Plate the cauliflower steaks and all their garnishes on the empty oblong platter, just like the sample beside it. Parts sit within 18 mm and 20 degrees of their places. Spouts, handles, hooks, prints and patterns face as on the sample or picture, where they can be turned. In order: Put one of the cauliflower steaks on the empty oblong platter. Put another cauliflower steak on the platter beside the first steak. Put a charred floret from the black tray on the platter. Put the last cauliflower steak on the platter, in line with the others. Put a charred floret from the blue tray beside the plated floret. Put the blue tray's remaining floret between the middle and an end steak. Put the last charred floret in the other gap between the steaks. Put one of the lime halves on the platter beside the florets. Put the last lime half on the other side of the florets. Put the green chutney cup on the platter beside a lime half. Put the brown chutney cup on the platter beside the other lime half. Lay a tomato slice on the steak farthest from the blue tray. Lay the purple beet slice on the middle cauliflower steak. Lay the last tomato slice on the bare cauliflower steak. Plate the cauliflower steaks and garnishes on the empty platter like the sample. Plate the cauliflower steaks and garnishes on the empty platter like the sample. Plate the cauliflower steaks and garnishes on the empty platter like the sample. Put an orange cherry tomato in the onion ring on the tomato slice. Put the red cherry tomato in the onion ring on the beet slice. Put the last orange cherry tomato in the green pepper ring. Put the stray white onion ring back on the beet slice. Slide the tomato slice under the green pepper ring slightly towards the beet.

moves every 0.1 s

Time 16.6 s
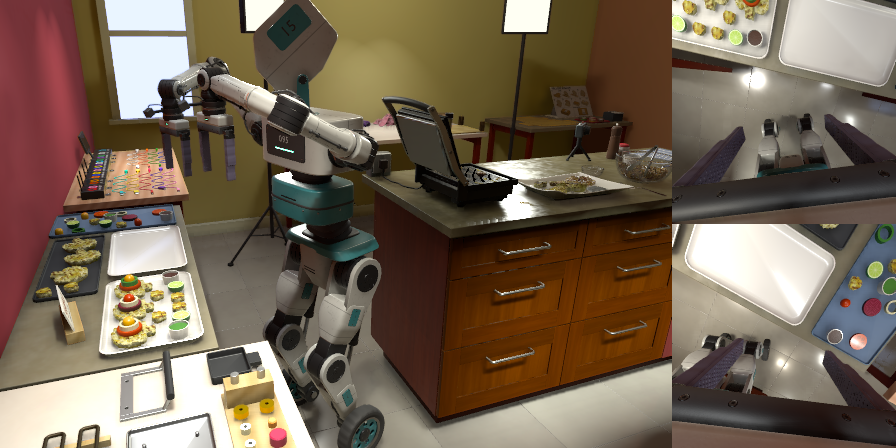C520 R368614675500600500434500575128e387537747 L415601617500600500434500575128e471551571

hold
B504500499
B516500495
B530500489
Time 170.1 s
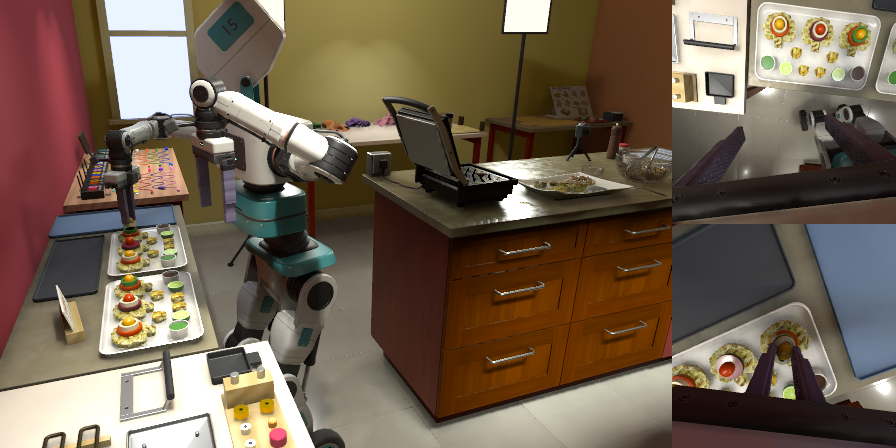C520 R329650653500600500520500598025e339584728 L433601532500600500442500582128e499567520

R504502496
R503506497
R501510499
R500511500
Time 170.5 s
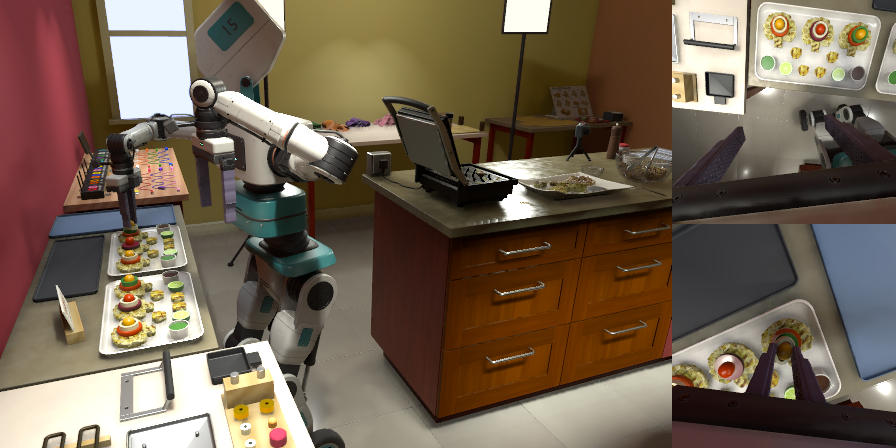C520 R331653652500600500520500598025e338585727 L433601532500600500442500582128e499567520

R500509500
R500507500
R500506500500499500505
hold
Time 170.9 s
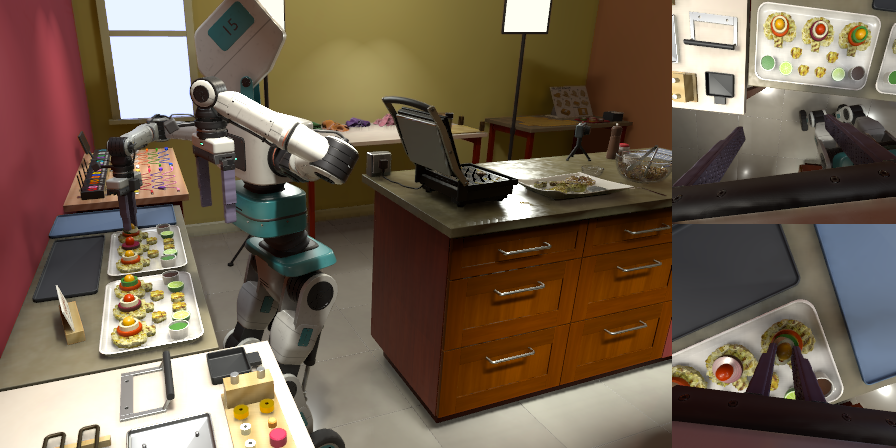C520 R331655652499600500519500598024e338586727 L433601532500600500442500582128e499567520

R500503501500500499500
hold
R500502501
R500496501
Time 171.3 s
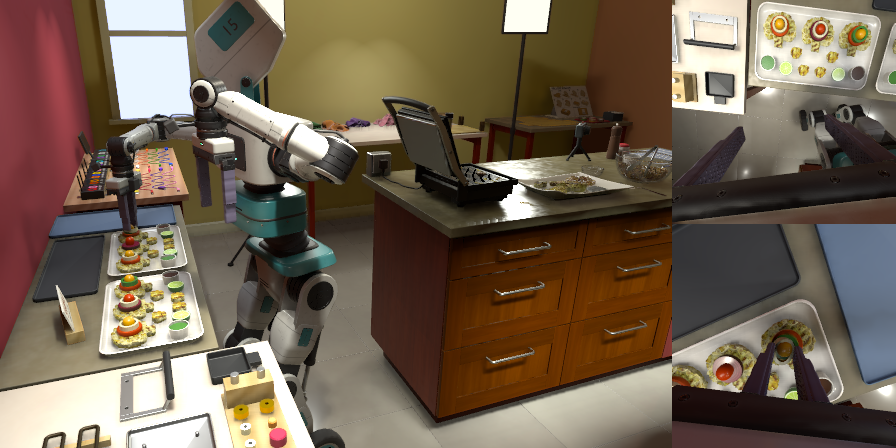C520 R331655652500600499519501598030e338586727 L433601532500600500442500582128e499567520

R500487501501500500530
R500475503
R499463506
R498458515
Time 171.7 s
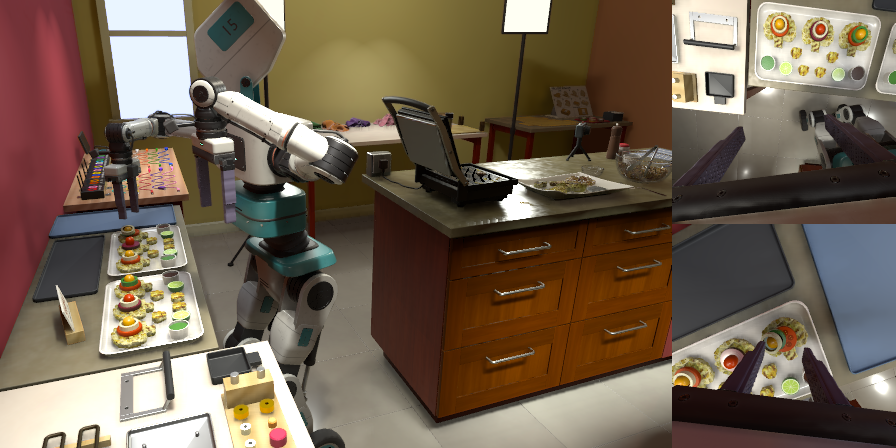C520 R330642654500600500519500598060e339583728 L433601531500600500442500582128e499567520

R496457524
R494465535
R492476544
R491488549
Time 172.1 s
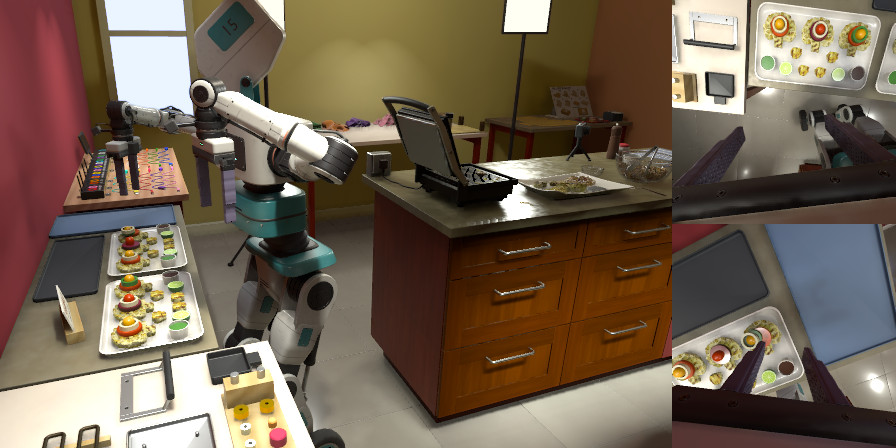C520 R327629671500600500519500598060e346581739 L433601532500600500442500582128e499567520

R490496551
R491501549
R492502546
R493504536
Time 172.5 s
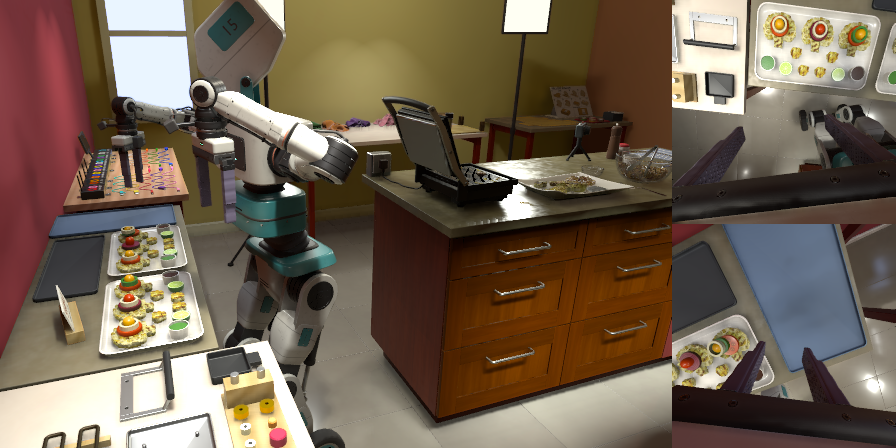C520 R323629692500600500519500598060e359584752 L433601532500600500442500582128e499567520

R495505525
R498504512
hold
R500500500
